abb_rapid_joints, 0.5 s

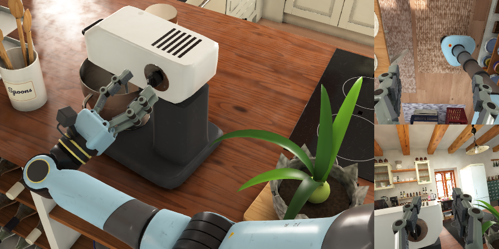R joints 43 2 49 66 106 88, 523 -462 1297, -31 -86 41, -95 29 -11, 52. L joints 12 140 136 136 -67 30, 267 331 1386, 0 0 -100, 0 -100 0, 104. Torso joints 648. Camera 138 85 1852, 33 -63 -70, -88 -47 1
T_ROB_R: MoveAbsJ [43.0,2.4,48.6,66.1,105.9,87.9], vmax, fine, tool0;
T_ROB_R: g_MoveTo 52.0;
T_ROB_L: MoveAbsJ [12.0,139.5,135.6,136.4,-67.2,30.2], vmax, fine, tool0;
T_ROB_L: g_MoveTo 104.0;
Set_torso [648.2];

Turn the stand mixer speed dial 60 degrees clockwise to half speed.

T_ROB_R: MoveAbsJ [46.6,3.2,43.2,87.7,97.6,91.9], vmax, fine, tool0;
